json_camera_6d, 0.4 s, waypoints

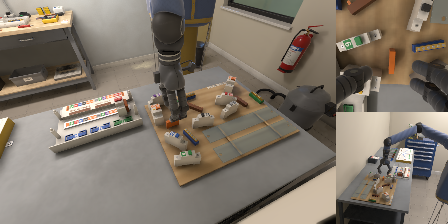R 14 -11 534, 5 73 69, 38 62 -68, 59, tips 0 -42 177, 15 40 178, -15 40 178. Base. Camera 1337, -3 -70 -71
{"arm": {"position": [0.014, -0.011, 0.534], "rotation": [0.923, -0.294, 0.247, 0.381, 0.621, -0.685], "gripper": 0.059, "thumb": [0.000, -0.042, 0.177], "index": [0.015, 0.040, 0.178], "middle": [-0.015, 0.040, 0.178]}, "base": [0.000, 0.000, 0.000]}

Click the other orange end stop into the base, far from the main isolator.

{"arm": {"position": [0.014, -0.012, 0.533], "rotation": [0.924, -0.290, 0.251, 0.381, 0.616, -0.690], "gripper": 0.055, "thumb": [0.000, -0.038, 0.177], "index": [0.015, 0.036, 0.178], "middle": [-0.015, 0.036, 0.178]}, "base": [0.000, 0.000, 0.000]}
